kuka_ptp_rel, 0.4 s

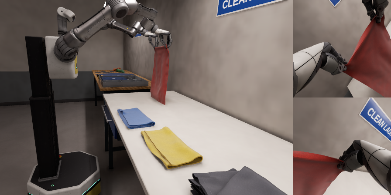R joints 123 52 -107 74 -101 59 -105, 797 -173 1281, 33 0 -94, 89 -34 31, 0, tips 17 40 135, 24 54 135, 6 54 136, -11 52 131. L joints 126 49 -117 93 76 -31 60, 797 70 1282, 33 0 -94, -85 42 -30, 0, tips 17 -41 134, 27 -55 136, 5 -53 137, -11 -51 131. Torso joints 733. Base. Camera 178 -1455 1227, 33 91 -24, 94 -33 3

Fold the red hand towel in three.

R: PTP_REL {A1 0.15, A2 -1.26, A3 1.02, A4 -4.51, A5 0.51, A6 -0.31, A7 -3.01}
L: PTP_REL {A1 0.29, A2 -1.17, A3 1.18, A4 -4.38, A5 3.28, A6 -0.25, A7 -4.65}
